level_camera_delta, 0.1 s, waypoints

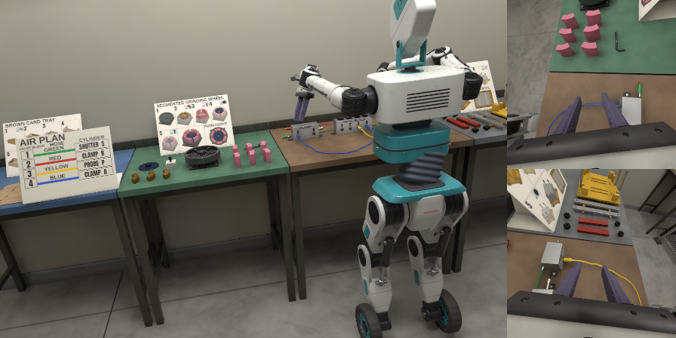R 813 589 2062, 64 77 -5, 3 -9 -100, 49. L 179 587 1992, -34 89 -29, -36 17 92, 49. Base. Camera 733, -4 39 92, 99 10 0

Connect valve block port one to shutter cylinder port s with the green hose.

R500501501500500500500 L500501501500500500500 B543500500
